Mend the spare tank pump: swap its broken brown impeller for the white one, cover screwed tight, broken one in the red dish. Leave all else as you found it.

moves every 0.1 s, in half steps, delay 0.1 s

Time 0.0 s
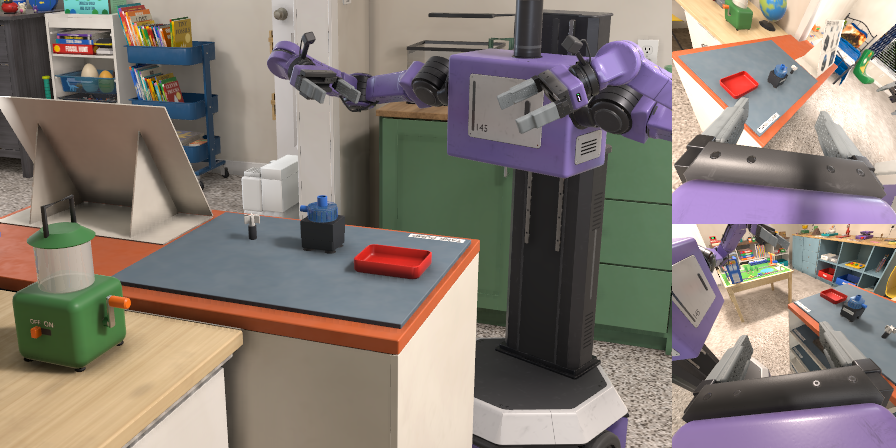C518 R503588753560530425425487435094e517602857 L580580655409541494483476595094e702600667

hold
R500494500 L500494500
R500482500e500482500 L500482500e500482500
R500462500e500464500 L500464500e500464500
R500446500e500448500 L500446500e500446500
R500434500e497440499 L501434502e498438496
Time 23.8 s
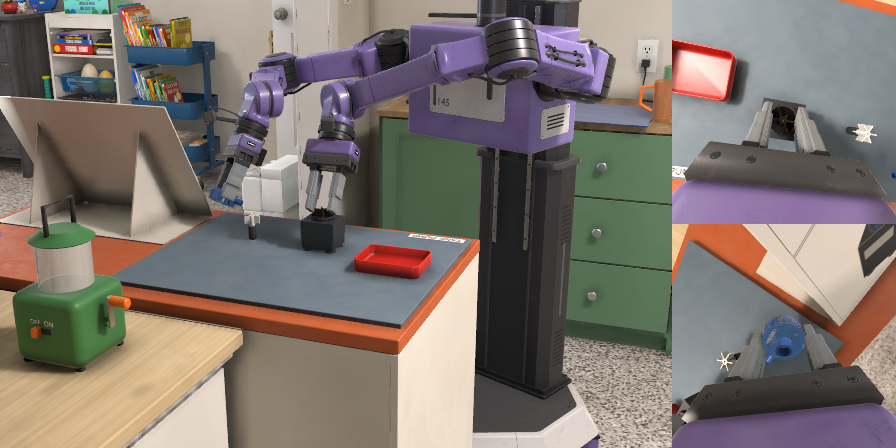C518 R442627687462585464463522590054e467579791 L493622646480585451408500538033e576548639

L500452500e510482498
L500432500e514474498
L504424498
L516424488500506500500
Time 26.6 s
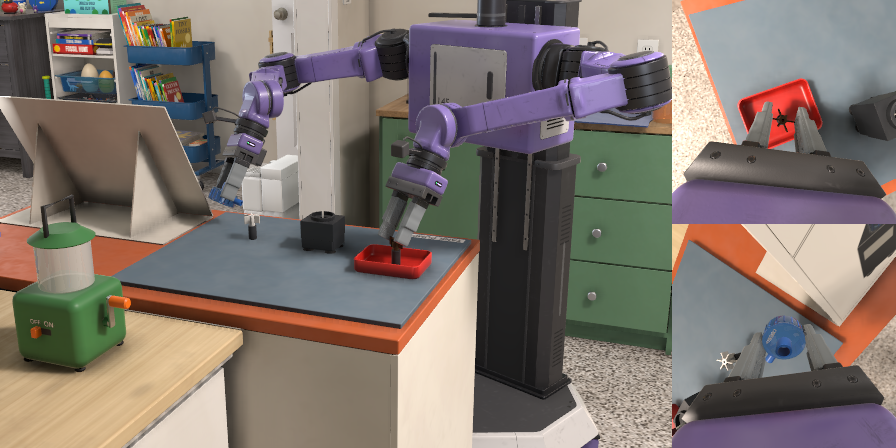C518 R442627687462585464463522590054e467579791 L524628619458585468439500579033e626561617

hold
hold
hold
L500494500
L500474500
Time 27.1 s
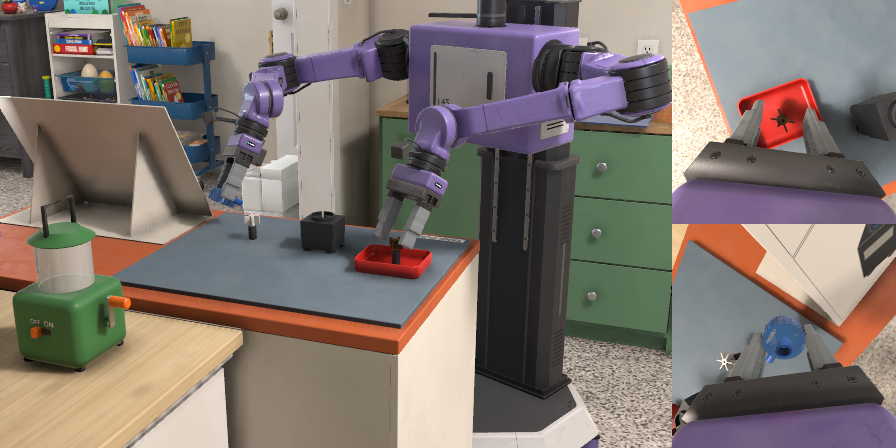C518 R442627687462585464463522590054e467579791 L524628619458585468439500579056e626561617

L496446502500502500500
L476424515500506500500
L453416531501512502500
L422438550499518503500e432474505
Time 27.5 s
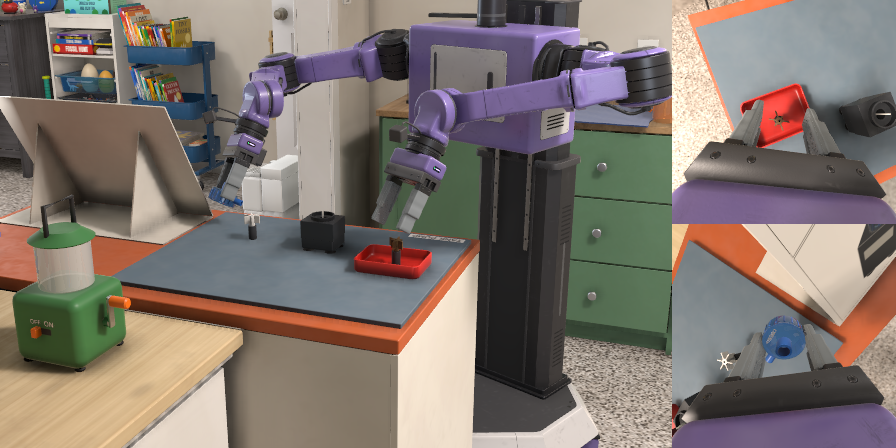C518 R442627687462585464463522590054e467579791 L521618621457585469441500581056e625556618

L400466564499522503500e409490507
L386490573499526503500
L382498574497528503500
L383500576498528505500e395504525
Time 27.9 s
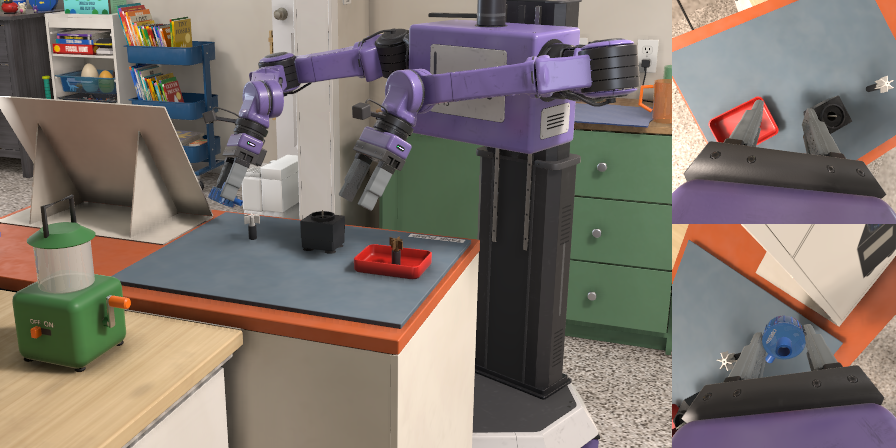C518 R442627687462585464463522590054e467579791 L501614633451584475455500589056e609555620

L385498575498528505500e397512530
L385500575500528504500e400518536
L384504574500526504503e403518543
L384512574500524504500e400524551
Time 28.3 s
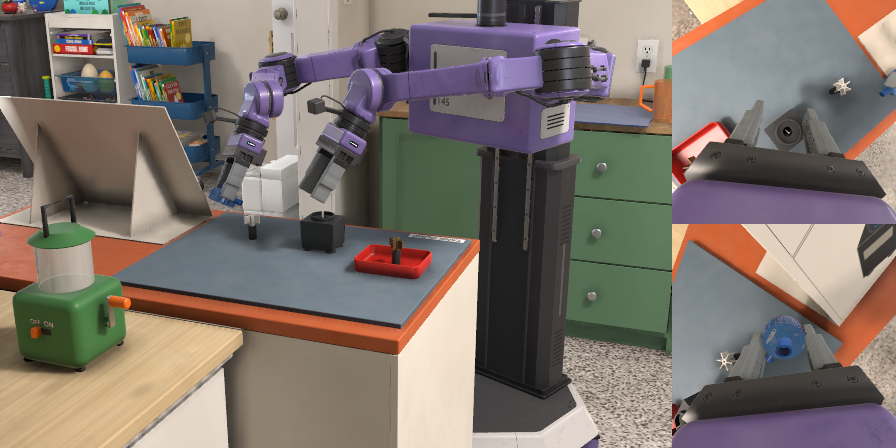C518 R442627687462585464463522590054e467579791 L481614646447583483469500595059e591557626

L386520573498522505504e403528558
L392530570498520505500e408536563
L401536566498518505500e416540566
L419534553e433536560
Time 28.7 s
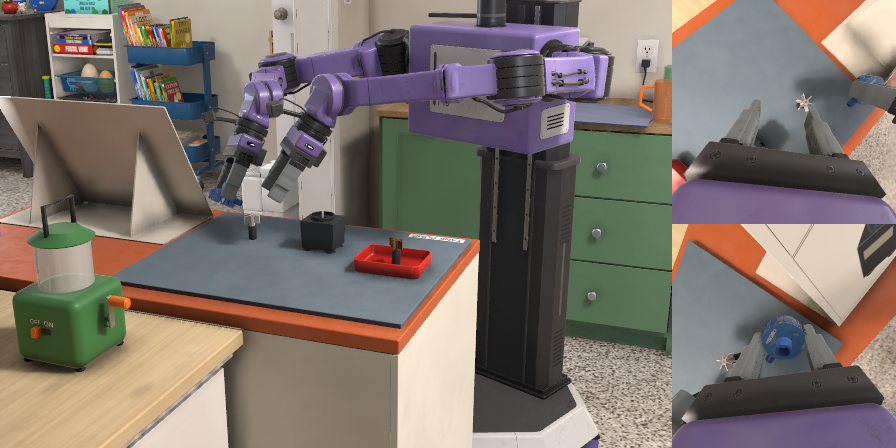C518 R442627687462585464463522590054e467579791 L463619658444582489481500598062e575562636

L439528539499508503500e450530550
L464516521
L485508509499502503503
hold
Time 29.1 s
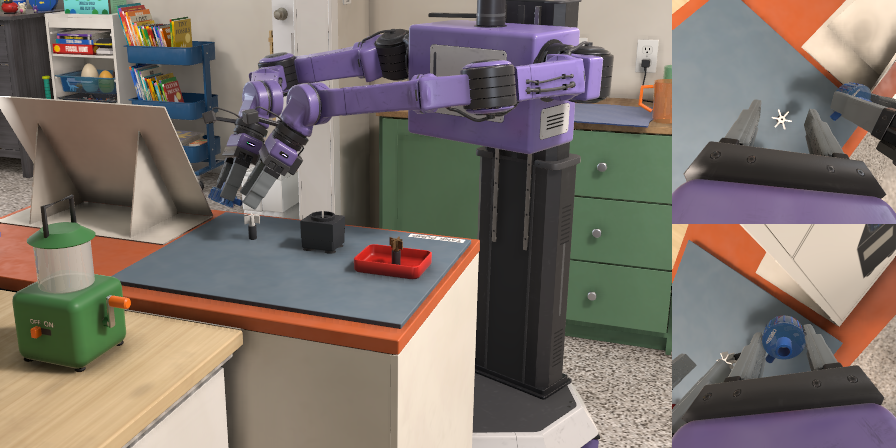C518 R442627687462585464463522590054e467579791 L457621662443581490483500599065e568566643

hold
hold
hold
hold
L498518501500504500487
